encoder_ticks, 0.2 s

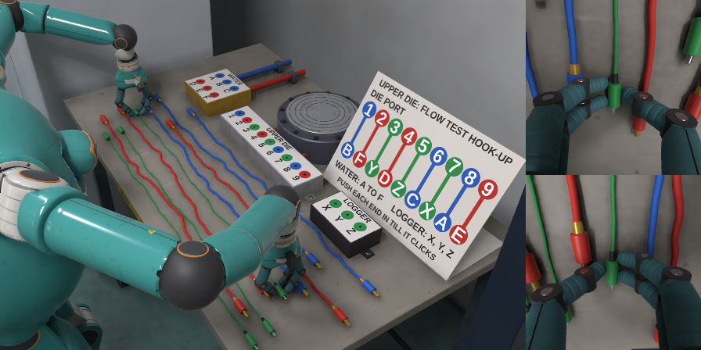R joints 71 86 -76 106 91 -71 36, 422 -384 877, 1 0 -100, 100 1 1, 11, tips 0 -16 145, 12 12 147, -12 12 147. L joints 60 85 -61 104 88 -76 33, 422 396 876, 0 0 -100, -100 1 0, 13, tips 0 17 145, 12 -14 146, -12 -14 146. Torso joints 477. Base. Camera -17 -1030 1830, 40 65 -64, 85 -53 0
2860,3023,1188,3251,3079,1243,2459,11,0,-16,145,12,12,147,-12,12,147,2731,3011,1352,3232,3052,1184,2427,13,0,17,145,12,-14,146,-12,-14,146,477,0,0,2048

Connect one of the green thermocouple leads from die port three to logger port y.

2859,3023,1188,3250,3074,1248,2460,0,0,-17,145,12,8,147,-12,10,147,2729,3009,1351,3231,3047,1191,2428,9,0,18,145,12,-10,146,-12,-10,146,476,0,0,2048
